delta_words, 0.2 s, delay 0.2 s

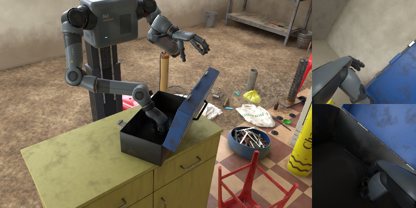R 35 863 1056, -1 100 0, 87 1 -48, 18, tips 17 27 123, 25 62 125, 6 62 125, -13 57 121. L 181 500 1157, 46 83 -30, -67 55 49, 96, tips 17 13 122, 29 -106 123, 6 -107 125, -18 -107 121. Camera 884, 1 55 83, 100 -2 0

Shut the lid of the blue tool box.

R left 1 open 5t500499500i500504500m500504500r499510500 L right 0t500500501i500500500m500499500r500500500
